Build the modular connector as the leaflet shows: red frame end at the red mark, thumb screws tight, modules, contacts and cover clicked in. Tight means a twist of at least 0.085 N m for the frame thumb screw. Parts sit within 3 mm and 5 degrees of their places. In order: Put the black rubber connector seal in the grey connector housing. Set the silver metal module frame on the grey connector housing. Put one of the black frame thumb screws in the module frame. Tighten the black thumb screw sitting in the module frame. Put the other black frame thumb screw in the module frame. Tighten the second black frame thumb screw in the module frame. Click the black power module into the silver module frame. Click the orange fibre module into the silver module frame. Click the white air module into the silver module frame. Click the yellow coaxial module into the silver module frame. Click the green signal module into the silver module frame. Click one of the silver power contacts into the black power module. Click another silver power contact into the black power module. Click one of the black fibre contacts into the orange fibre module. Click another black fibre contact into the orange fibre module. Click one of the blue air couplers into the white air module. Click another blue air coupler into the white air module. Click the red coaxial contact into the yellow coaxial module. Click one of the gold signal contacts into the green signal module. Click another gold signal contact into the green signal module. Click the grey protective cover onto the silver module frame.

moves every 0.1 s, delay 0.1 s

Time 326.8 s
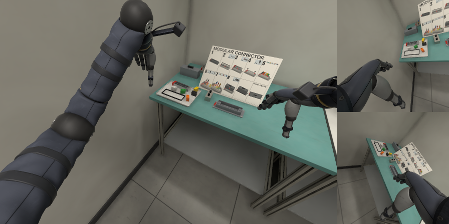C543 R582583328500600500489500599096t515488623i521606624m504606625r487607622l472604602e627515238 L483568371500600500511500401096t515512623i521394624m504394625r487393622l472396602e440574309 E494543

hold
R500497500 L500497500
R500490500e500491500 L500490500e500490500
R500482500e500482500 L500482500e500482500
R500476499e500478499 L499476499e500477500
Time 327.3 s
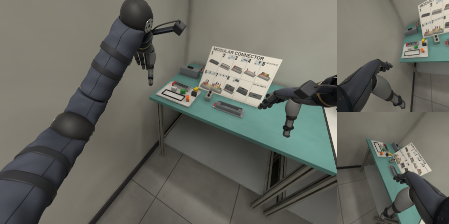C543 R582582328500600500489500599096t515488623i521606624m504606625r487607622l472604602e627515237 L483567371500600500511500401096t515512623i521394624m504394625r487393622l472396602e440573309 E494543

R500475499e500478499 L499475499e501477500
R500476500e500478500 L500476500e500477500
R500483500e500478502 L500483500e499481499
R499492500e500486502 L500492500e499490499
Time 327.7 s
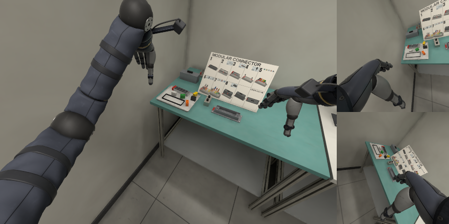C543 R582582328500600500489500599096t515488623i521606624m504606625r487607622l472604602e627515237 L483567371500600500511500401096t515512623i521394624m504394625r487393622l472396602e440573309 E494543

R499498500
hold
hold
hold
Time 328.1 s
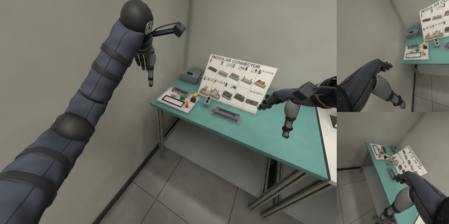C543 R582583328500600500489500599096t515488623i521606624m504606625r487607622l472604602e627515238 L483568371500600500511500401096t515512623i521394624m504394625r487393622l472396602e440574309 E494543

hold
B500500495
B500500484
B500500470
R502500499 L502499500 B500500457
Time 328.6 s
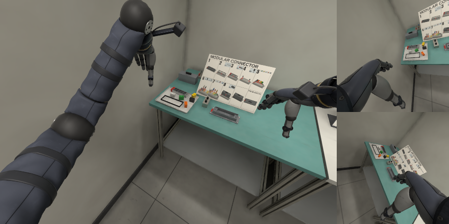C543 R582582328500600500489500599096t515488623i521606624m504606625r487607622l472604602e628515236 L483568371500600500511500401096t515512623i521394624m504394625r487393622l472396602e442574309 E494543

L503499499 B500500446
R502500499 B500500436
R501500499 L501500499 B500500430
L501500500 B500500426
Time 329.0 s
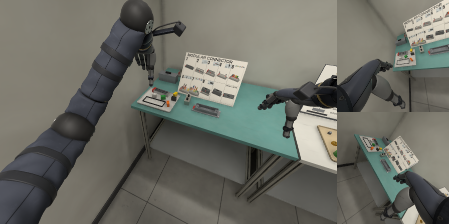C543 R582583328500600500489500599096t515488623i521606624m504606625r487607622l472604602e627515237 L483568371500600500511500401096t515512623i521394624m504394625r487393622l472396602e440574309 E494543

B500500424
R500500499 B500500425
B500500428
B500500434
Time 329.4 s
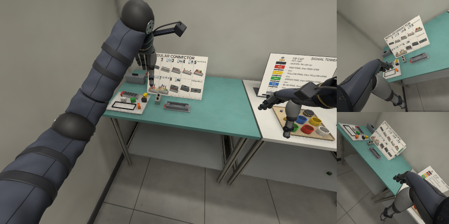C543 R582583328500600500489500599096t515488623i521606624m504606625r487607622l472604602e627515234 L484568371500600500511500401096t515512623i521394624m504394625r487393622l472396602e443574310 E494543

B500500442
B500500453
R498499500 L498500500 B500500465
R498499501 L497500500 B500500478
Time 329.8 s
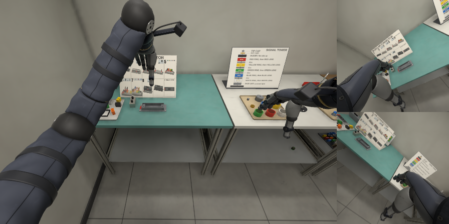C543 R582583328500600500489500599096t515488623i521606624m504606625r487607622l472604602e627515236 L484568371500600500511500401096t515512623i521394624m504394625r487393622l472396602e441574309 E494543

B500500490
R498500501 L497500500 B505500498
B513500500
B523500500
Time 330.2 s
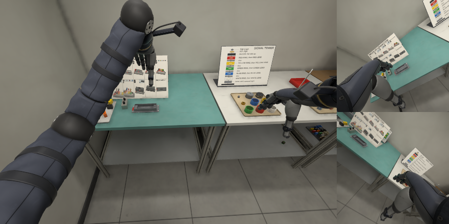C543 R582582328500600501489499599096t515488623i521606624m504606625r487607622l472604602e627515240 L483568371500600500511500401096t515512623i521394624m504394625r487393622l472396602e440574311 E494543

B532500499
B541500498
B548500497
B555500497
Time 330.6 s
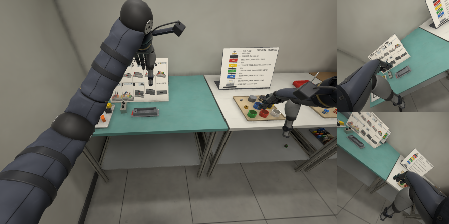C543 R582583328500600500489500599096t515488623i521606624m504606625r487607622l472604602e627515241 L483568371500600500511500401096t515512623i521394624m504394625r487393622l472396602e439574312 E494543

B561500496
B565500496
B568500496
B570500496
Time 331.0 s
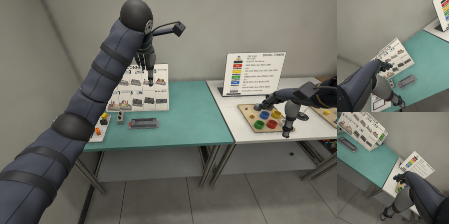C543 R582583328500600500489500599096t515488623i521606624m504606625r487607622l472604602e627515241 L483568371500600500511500401096t515512623i521394624m504394625r487393622l472396602e440574313 E494543

B570500496
B569500496
B566500496
B563499496
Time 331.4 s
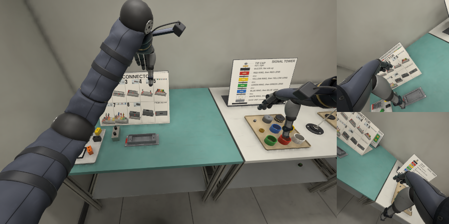C543 R582583328500600500489500599096t515488623i521606624m504606625r487607622l472604602e627515241 L483568371500600500511500401096t515512623i521394624m504394625r487393622l472396602e440574312 E494543

B558499496
B552500498
B545500500
B537500498
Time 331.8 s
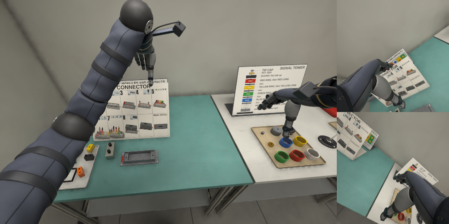C543 R582583328500600500489500599096t515488623i521606624m504606625r487607622l472604602e627515239 L483568371500600500511500401096t515512623i521394624m504394625r487393622l472396602e439574310 E494543

B528500498
B518500499
B509500500
hold
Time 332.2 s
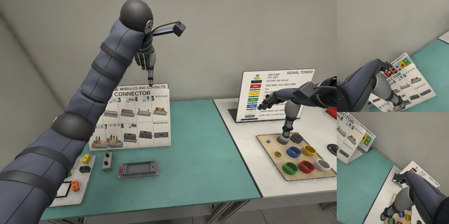C543 R582583328500600500489500599096t515488623i521606624m504606625r487607622l472604602e627515237 L483568371500600500511500401096t515512623i521394624m504394625r487393622l472396602e440574308 E494543

hold
hold
hold
hold
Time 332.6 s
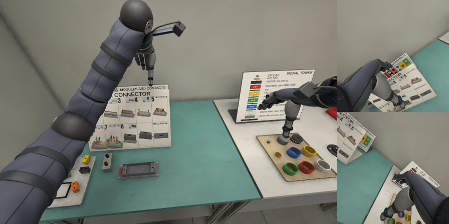C543 R582583328500600500489500599096t515488623i521606624m504606625r487607622l472604602e627515238 L483568371500600500511500401096t515512623i521394624m504394625r487393622l472396602e440574309 E494543

hold
hold
hold
hold
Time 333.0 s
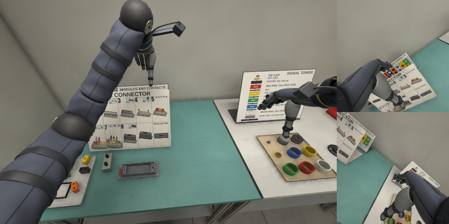C543 R582583328500600500489500599096t515488623i521606624m504606625r487607622l472604602e627515238 L483568371500600500511500401096t515512623i521394624m504394625r487393622l472396602e440574309 E494543

Li501500500r500513502l500503502
Li502500500m501500500r501546492l502524507
Li502500500m502500500r502560468l506556494
Lr502547450l507559464
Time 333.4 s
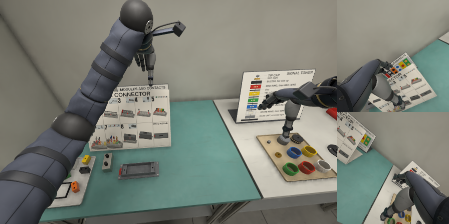C543 R582583328500600500489500599096t515488623i521606624m504606625r487607622l472604602e627515237 L483568371500600500511500401096t515512623i523395624m505394625r488428619l473414609e440574309 E494543

Lr502518457l504535454
Lr501503478l501506469
Ll500499487
Lt500499501i500503501m500502500r500500497
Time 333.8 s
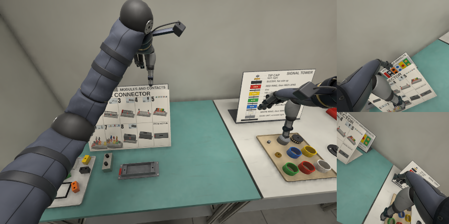C543 R582583328500600500489500599096t515488623i521606624m504606625r487607622l472604602e627515238 L483568371500600500511500401096t515512623i523394624m506394625r490460568l478461563e440574309 E494543

L491505494t500490501i500513501m500510500e486504498
L479512486t500488501i500514501m500512500e468509495
L467519479t500486501i501511500m500512500e452512490
L461522475t500496501i500499500m500501500e443509485
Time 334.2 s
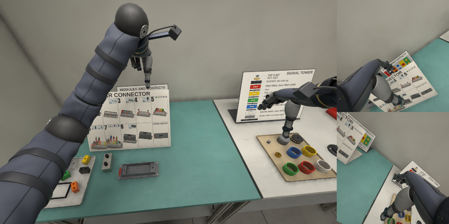C543 R582583328500600500489500599096t515488623i521606624m504606625r487607622l472604602e627515237 L477571367500600500511500401080t515501624i523408626m506405625r490460566l479461560e427577306 E494543

L459524473t500483500i500506500m500508499r500500498l500499498e438506479
L460524473t500497500i500503500m500504500r500500499l500499500e438501474
L461525473t500487499i500507500m500508499r500500499l501500499e439497469
L461525474t500505500i500499500m500500501r500500501l501500501e443496465
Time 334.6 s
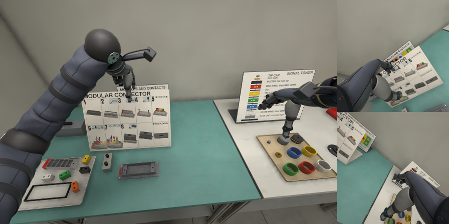C543 R582583328500600500489500599096t515488623i521606624m504606625r487607622l472604602e627515238 L461582356500600501511501401063t515490625i524413626m506412625r490460565l478461559e402578295 E494543

L460526474e453504463
L461527474t500507500e460511460
L462529475
L463529475
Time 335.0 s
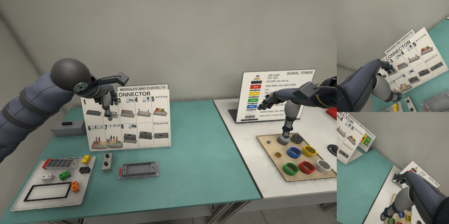C543 R582583328500600500489500599096t515488623i521606624m504606625r487607622l472604602e627515238 L444594344500600500511500401067t515494625i524412626m506412626r490460566l479461560e383581278 E494543

L463529475
L463529476
L463530476
L463530475
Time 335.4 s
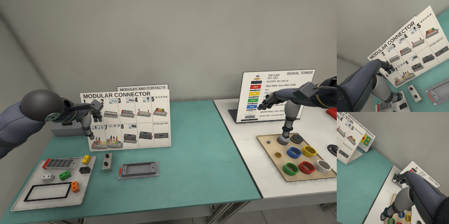C543 R582583328500600500489500599096t515488623i521606624m504606625r487607622l472604602e627515238 L428606334500600500511500401068t515494625i524412626m506412626r490460566l479461560e370582255 E494543

L463530475
L463530476
L464531476
L464532476
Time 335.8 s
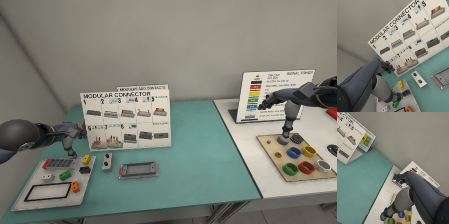C543 R582583328500600500489500599096t515488623i521606624m504606625r487607622l472604602e627515238 L412620323500600500511500401068t515494625i524412626m506412626r490460566l479461560e363571233 E494543

L465533477
L465533477
L466534477500501500500
L466534477
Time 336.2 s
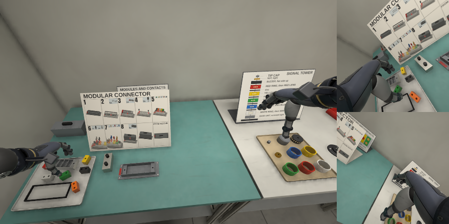C543 R582583328500600500489500599096t515488623i521606624m504606625r487607622l472604602e627515238 L397634313500600500511500401068t515494625i524412626m506412626r490460566l479461560e362556222 E494543

L466534478
L466534478
L473531481
L482526487
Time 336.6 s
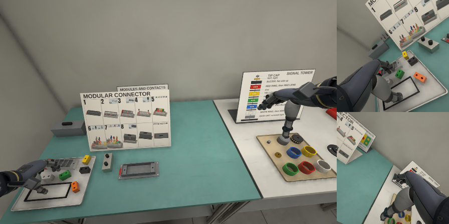C543 R582583328500600500489500599096t515488623i521606624m504606625r487607622l472604602e627515238 L382649303500600500510500400068t515494625i524412626m506412626r490460566l479461560e362552219 E494543

L490518494
L495510498
hold
hold
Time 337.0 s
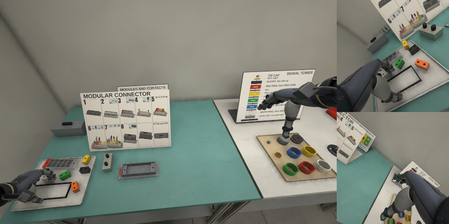C543 R582583328500600500489500599096t515488623i521606624m504606625r487607622l472604602e627515238 L379655300500600500510500400068t515494625i524412626m506412626r490460566l479461560e362553220 E494543

hold
hold
hold
L500496500
L500483500
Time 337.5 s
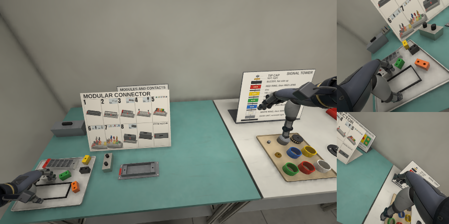C543 R582583328500600500489500599096t515488623i521606624m504606625r487607622l472604602e627515238 L379655300500600500510500400068t515494625i524412626m506412626r490460566l479461560e362553219 E494543

L500468500
L500456499
L500452499
L501460500
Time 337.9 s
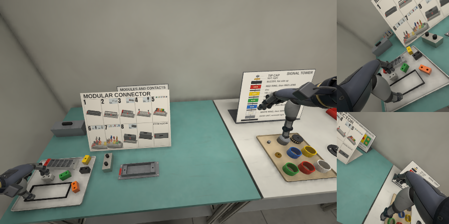C543 R582583328500600500489500599096t515488623i521606624m504606625r487607622l472604602e627515238 L378638300499600500510500401068t515494625i524412626m506412626r490460566l479461560e365539216 E494543

L501473500
L500485500500500499500
L499493500
L499498500
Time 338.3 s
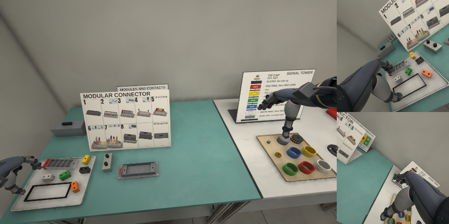C543 R582583328500600500489500599096t515488623i521606624m504606625r487607622l472604602e627515238 L379630300500600500510500401068t515494625i524412626m506412626r490460566l479461560e367532215 E494543

hold
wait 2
L499500501
L497500502500500501500e499505498
L495500503500499502500e498509496
